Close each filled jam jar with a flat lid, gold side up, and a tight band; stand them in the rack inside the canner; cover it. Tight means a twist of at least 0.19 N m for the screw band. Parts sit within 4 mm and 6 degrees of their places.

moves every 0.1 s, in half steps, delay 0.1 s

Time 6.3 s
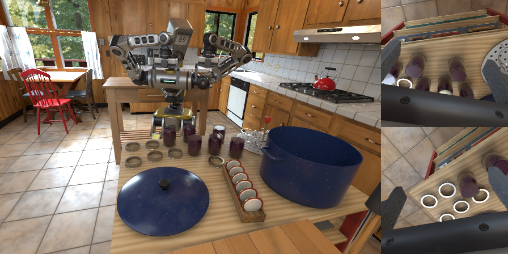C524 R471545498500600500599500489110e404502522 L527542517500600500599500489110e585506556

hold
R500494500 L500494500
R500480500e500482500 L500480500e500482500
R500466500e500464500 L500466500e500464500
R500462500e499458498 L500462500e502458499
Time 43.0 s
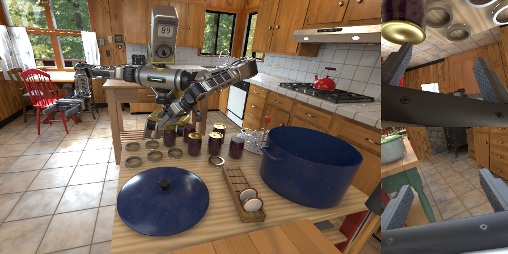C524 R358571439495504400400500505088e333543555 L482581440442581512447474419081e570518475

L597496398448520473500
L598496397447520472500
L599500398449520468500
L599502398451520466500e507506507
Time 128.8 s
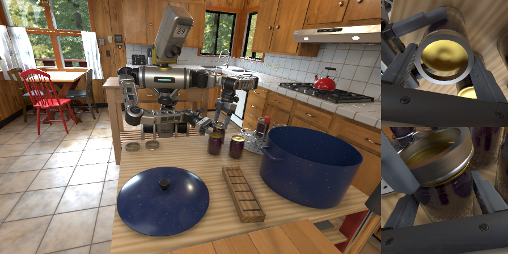C524 R547602469584526452450500413067e435580468 L544590471487599493549500413069e595544531

L502510499511500477500
L502512499508500484500
L503514500505506494500
R500502500 L503508500502546496500
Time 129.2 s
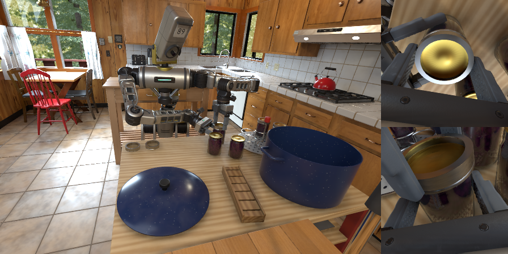C524 R547602469584526452450500414067e435580468 L544593471499600499548500412070e594545523

L503508500502588499500
L502506499502606499500
L502506499500610500500e502494499
L502506499500612500500
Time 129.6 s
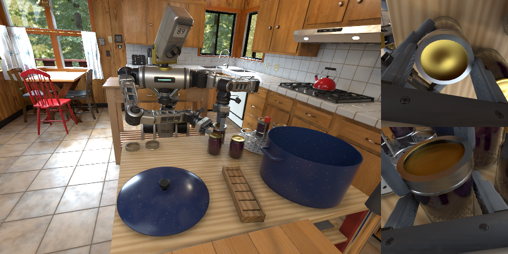C524 R547602469584526452450500414067e435581468 L544593471500600500487500401069e594545523

L502506499500610500500
L502506499500610500500
R500502500500498500500 L500506500500612500500
L500504500500612500500
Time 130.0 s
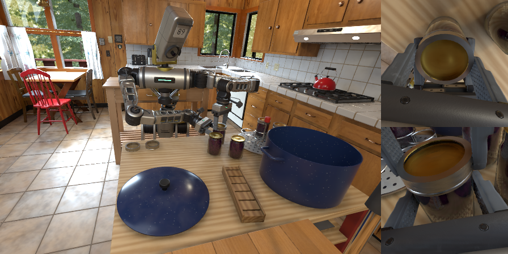C524 R547602469584526452450500414067e435581468 L544593471500600500418500443069e594545523

R500502500500494500500 L500504500500610500500
R500502500500490500500 L500504500500610500500
R501500502500488500500 L499504498500612500500
R501502502500484500500 L500504500500612500500e500498500
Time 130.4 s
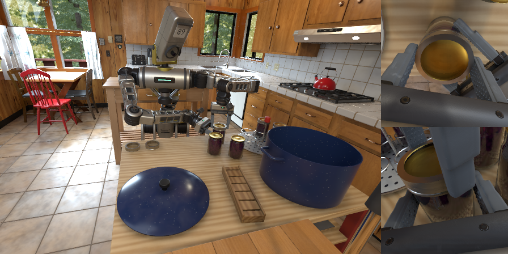C524 R547602469586526456454500411067e433579467 L544593471500600500402500521069e594546522

R501502502500480500500 L500504500500610500500
R501502502500478500500 L500502500500610500500
R501502502500476500500 L500502500500610500500
R501502502500474500500 L500502500500610500500
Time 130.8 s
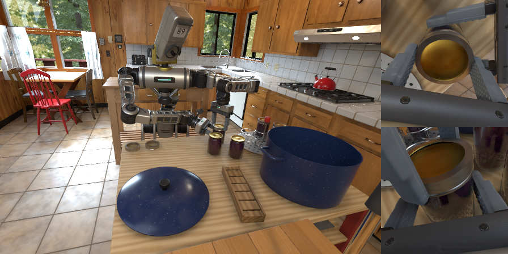C524 R547602470591526469467500405067e429576463 L544593471500600500450500587069e594546522

R501502502500474500500 L500502500500610500500
R501502502500474500500 L500502500500610500500e501496502
R501502502500476500500 L500502500500610500500
R501502502501478502500 L500500500500610500500
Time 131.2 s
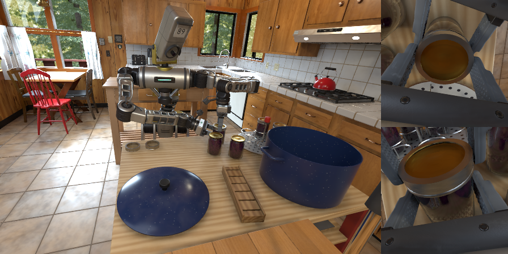C524 R547602470596525487487500401067e426572461 L544593471500600500531500595069e594545523

R501502502500480500500 L501500502500610500500
R501502502500484500500 L501500502500610500500
R500502500501486502500 L501500502500610500500
R499502498500490503500 L500500500501610502500
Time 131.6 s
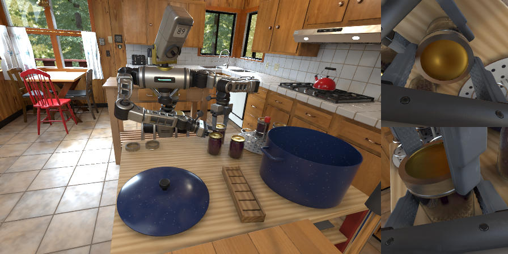C524 R548602471597525501501500400067e425570460 L544594471500600500591500542069e594546523

L500500500500610500500e500496500
R500502500500498500500 L501500502500610500500
L503500500502602499500
L503500500502564499500
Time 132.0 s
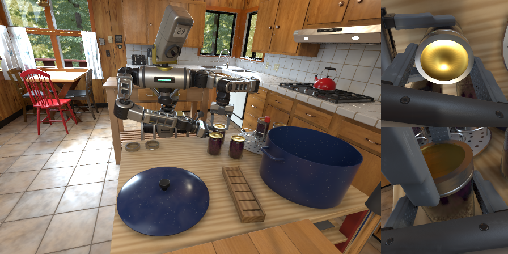C524 R547602471597526504504500400067e425569460 L544594471500600499592500462069e594546523

hold
L500500500500508500500
hold
hold
R498502501500496500521
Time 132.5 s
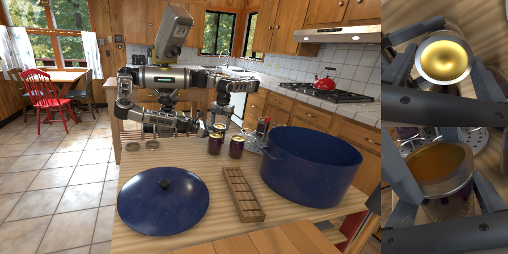C524 R548602471597525502502500400067e425569460 L545594471500600500585500448069e594546523

L500500500500508500500
hold
hold
R501498502
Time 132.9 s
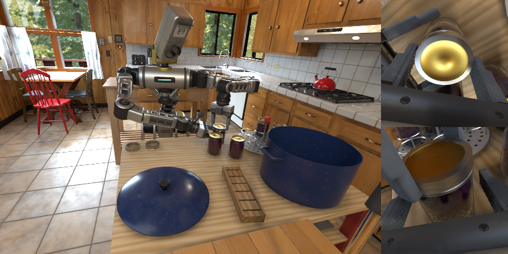C524 R547602471597525504504500400088e425569460 L545594471500600500583500445069e594546523

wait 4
L500500500500498500500
hold
R501500502
hold
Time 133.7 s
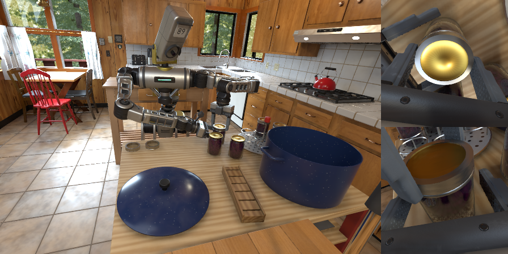C524 R548602471597525504504500400088e425569460 L545594471500600500584500445069e594546523

hold
hold
R484496499 L501476502
R470492499 L504452502500496500500
R457488499 L522428506500484500500
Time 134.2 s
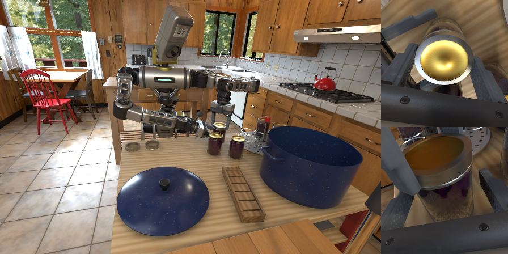C524 R544601471597525504504500400088e422569459 L545589471500600500584500446069e594545523

R452486498 L548416515500468500500
R456486497 L579422524500446500500
R464490499 L602438528499428498500
R480496500 L616454517499416498500
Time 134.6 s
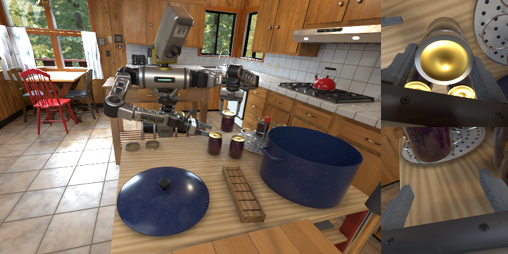C524 R535599470597526504504500400088e413566457 L561573475500600500598500482069e595541535

L620462499500408500500
L618468469500404500500
L611474445499404498500
Re500502500 L599480421500408497500e496496429
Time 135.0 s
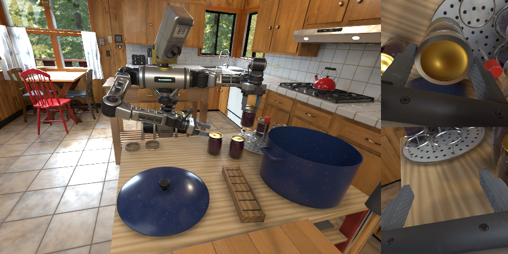C524 R534599470597526504504500400088e412566457 L586566470499600500586501550069e595541535

L583486410500414497500
L561490421499434498500
L539494445499456498500
L519494472499478498500
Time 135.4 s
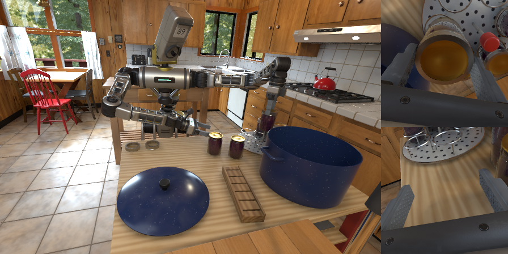C524 R534599470597526504504500400088e412566457 L601564455499600500551500586069e593540520

hold
hold
L499498498
L499502498
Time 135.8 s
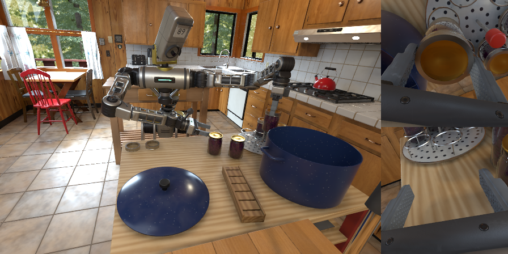C524 R534599470597525504504500400088e412566457 L601564453500600500549500587069e593539518

L499518498
L497538500
L499558498
L500572500
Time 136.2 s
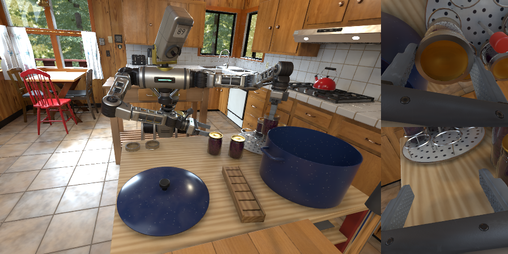C524 R534599470597525504504500400088e412566457 L601573453500600500549500587069e593542521

L498572501
L498562501
L500550500
L500540500
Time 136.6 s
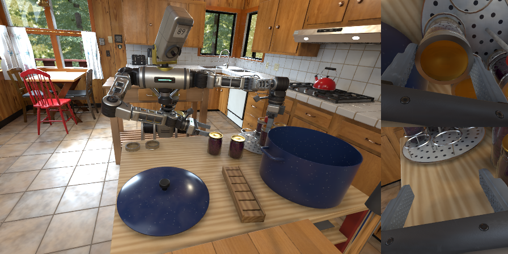C524 R534599470597525504504500400088e412566457 L601588453500600500549500587069e594545524

L498526501
L498516501
L500506500
hold
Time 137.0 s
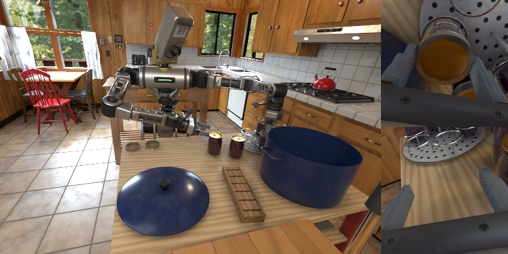C524 R534599470597525504504500400088e412566457 L601592453500600500549500587069e594545524

hold
L500502500500500500516
hold
hold
hold
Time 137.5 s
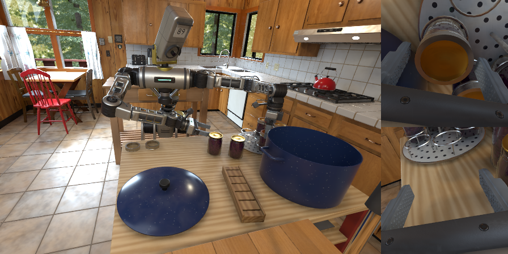C524 R534599470597525504504500400088e412566457 L601592453500600500549500587085e594545524

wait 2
R500476500 L498478501
R495452496500500503500 L488458501500494500500
R471430487500506507500 L452456498500476500500
R443424472501516512500 L412466495500458500500
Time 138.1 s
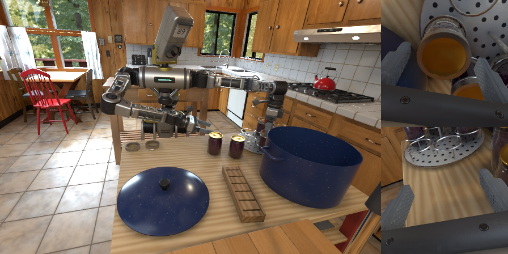C524 R533592470596527503504500400088e411554454 L599586453500600500545500589085e594544524

R413446459503524515500 L388482495500448500500
R392476447504530519500 L379496496500442500500e496496478
R382492442504534519500 L374502497500438500500e494496467
R382496442502536516500 L375502494500438500500
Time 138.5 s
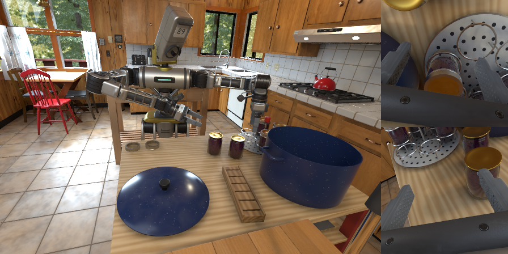C524 R513582460591538486484501401088e394532456 L574583452501600500507500600085e593544519

R382498442501536514500 L375504494501440502500
R381496441498536511500 L376504496500440503500
R378496440497538510500 L376504496500438503500
R378494440496538508500 L376504496501438502500
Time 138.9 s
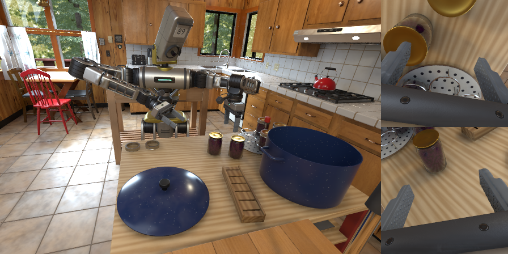C524 R487581448580546462458499409088e375524465 L547584451500600500462500592085e588545506

R378494440494538505500 L376504496500438500500e455496421
R379494442493538500500 L376506496500438500500e444496419
R379492442490538497500e412540569 L376510496500438500500
R378490440488538497500e416556575 L378516495498440501500
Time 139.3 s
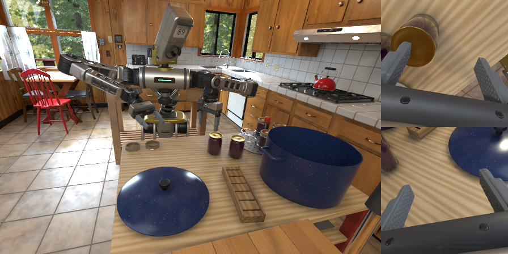C524 R460578435565545439434494425088e356527479 L520585450501600500425500566085e576546488

R376492441488538494500e428564582 L378522495498440501500
R379488445487536492500 L379526496500440503500
R379488445483534490500 L380530495501442502500
R379486445481532487500 L380532495500442500500
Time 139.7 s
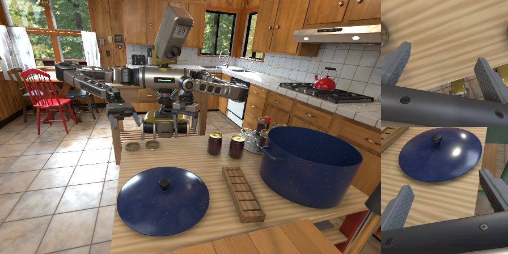C524 R434576423548535419416492447088e343539497 L493590449500600500404500526085e556548473

R377486446479530485500 L380532495498440501500
R380486446479530485500 L380532495498440501500
R396486455479524485500 L380530495498442501500
R413488462481518487500 L380532495498442501500
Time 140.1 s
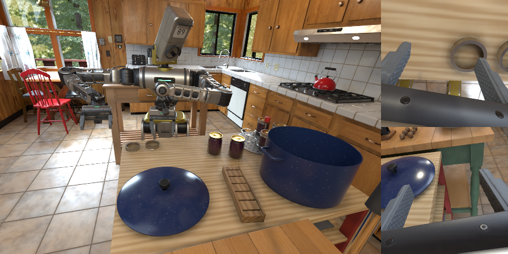C524 R407573411531517406405495468088e338544509 L466597448500600500402500482085e533552465

R426490470483516487500 L383530496500442500500
R441492476486512491500 L389530497500446500500
R465494486491506494500 L413522496498456501500
L442514498498470501500
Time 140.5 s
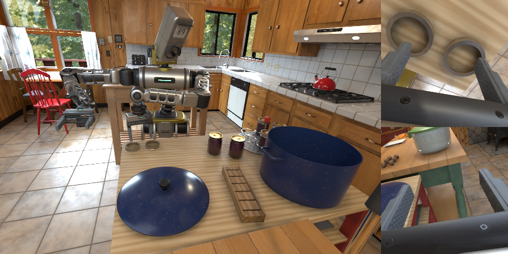C524 R392571405522504403402500478088e337545511 L441604448501600501417501444085e509554465

L473508497498484501500
hold
L500500497
hold
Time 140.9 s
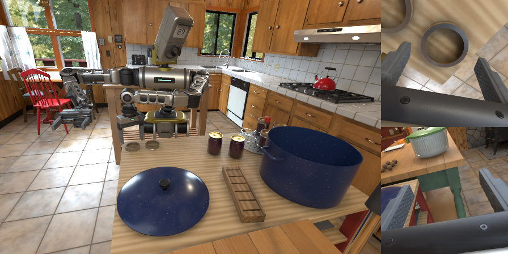C524 R392571405522503402402500478088e337545511 L436605448501600500423500436085e506554466

L500502500
L500516500
L502532499
L502538499
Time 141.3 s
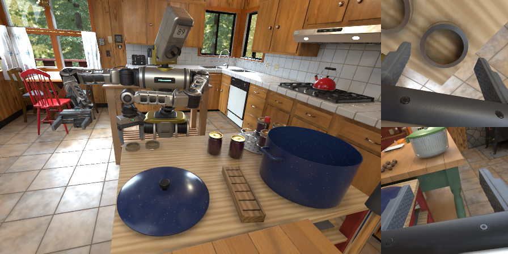C524 R392571405522503402402500478088e337545511 L436608448500600500423500436085e506556466

L502536499
L500528500
L500518500
hold
